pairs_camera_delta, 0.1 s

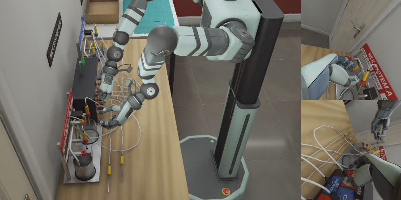R -199 -4 1358, -35 67 65, -1 69 -72, 16, tips 10 20 104, 12 61 103, 5 36 63, -8 33 56. L -178 63 1150, -97 8 24, 1 -93 37, 22, tips 13 -22 104, 20 -56 105, 5 -56 105, -9 -34 56. Base. Camera 1039, 1 -73 -68

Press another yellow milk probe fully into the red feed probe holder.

R: position x=+15 y=-22 z=-12 rotation rx=+2.0 ry=+5.2 rz=+5.5 grip=-4 thumb thumb_x=+2 thumb_y=+3 thumb_z=+0 index index_x=+1 index_y=-4 index_z=+3 middle middle_x=+0 middle_y=+0 middle_z=+0 ring ring_x=+0 ring_y=+0 ring_z=+0 | L: position x=+16 y=+4 z=-4 rotation rx=-4.0 ry=+8.9 rz=+1.4 thumb thumb_x=+0 thumb_y=+0 thumb_z=+0 index index_x=+0 index_y=+0 index_z=+0 middle middle_x=+0 middle_y=+0 middle_z=+0 ring ring_x=+0 ring_y=+0 ring_z=-1 | base forward=+0 left=+0 turn_left=+0.0
